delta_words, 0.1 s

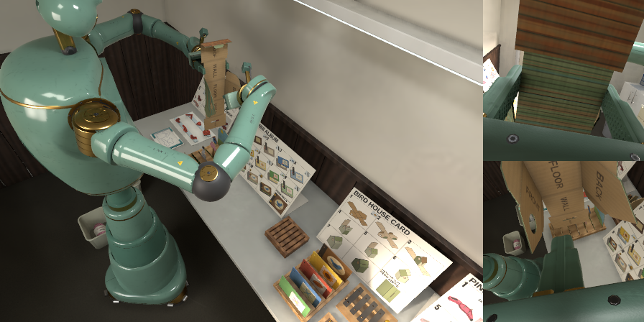R 3 570 818, -35 64 68, 89 -1 46, 0. L -62 518 944, 46 -11 -88, -89 2 -46, 81. Base. Camera 1981, 5 72 69, 100 -6 0

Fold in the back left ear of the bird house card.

R right 11 up 9 away 11 tipaway 4 ccw 4 tipleft 3 open 38 L right 0 close 10 B500500500
